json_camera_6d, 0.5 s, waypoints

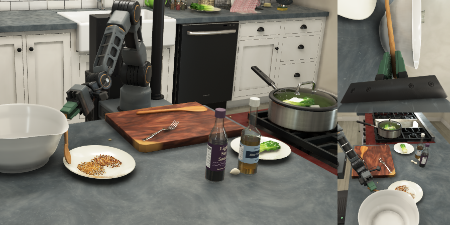R -343 2 1781, -48 60 -64, -22 -79 -57, 11. Camera 1638, 5 -94 -33
{"arm": {"position": [-0.343, 0.002, 1.781], "rotation": [0.851, 0.134, -0.508, -0.217, -0.792, -0.571], "gripper": 0.011}}

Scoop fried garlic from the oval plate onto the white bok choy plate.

{"arm": {"position": [-0.343, 0.004, 1.781], "rotation": [0.849, 0.136, -0.511, -0.217, -0.792, -0.571], "gripper": 0.000}}
